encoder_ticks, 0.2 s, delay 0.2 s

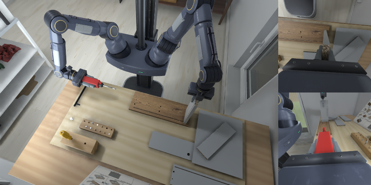R joints 17 46 -21 103 56 89 19, 400 -179 136, -1 98 -19, 100 1 2, 42. L joints -2 12 -31 95 -13 65 156, 393 427 229, 0 0 -100, 0 100 0, 15. Torso joints 560. Base. Camera 856 279 988, -48 -17 -86, -30 95 -2
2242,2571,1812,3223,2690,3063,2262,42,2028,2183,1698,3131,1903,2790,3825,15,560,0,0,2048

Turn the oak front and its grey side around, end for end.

2242,2571,1812,3223,2690,3065,2263,32,2031,2188,1699,3127,1909,2792,3825,35,560,0,0,2048
